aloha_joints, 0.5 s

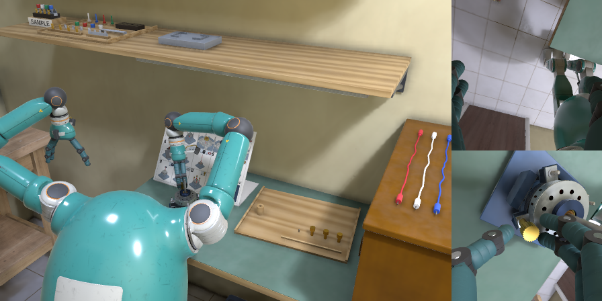R joints 145 43 -100 89 -49 93 48, 435 -41 979, -26 -16 -95, -90 -33 30, 26, tips 0 -23 146, 12 22 147, -12 20 147. L joints 127 109 -57 122 -51 115 -37, 320 341 1095, 0 0 -100, 0 -100 0, 126, tips 0 75 145, 12 -74 147, -12 -74 147. Torso joints 378. Camera -834 -500 1815, 86 20 -46, 22 -98 0
[2.216, 1.903, -0.989, 2.125, -0.898, 2.006, -0.653, 1.00, 0.000, 0.075, 0.145, 0.012, -0.074, 0.147, -0.012, -0.074, 0.147, 2.523, 0.752, -1.750, 1.561, -0.847, 1.621, 0.837, 0.21, 0.000, -0.023, 0.146, 0.012, 0.022, 0.147, -0.012, 0.020, 0.147, 0.378]

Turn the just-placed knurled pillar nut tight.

[2.215, 1.903, -0.990, 2.125, -0.899, 2.005, -0.654, 1.00, 0.000, 0.075, 0.145, 0.012, -0.074, 0.147, -0.012, -0.074, 0.147, 2.382, 0.761, -1.539, 1.567, -0.961, 1.732, -0.220, 0.22, 0.000, -0.023, 0.146, 0.012, 0.023, 0.147, -0.012, 0.021, 0.147, 0.379]
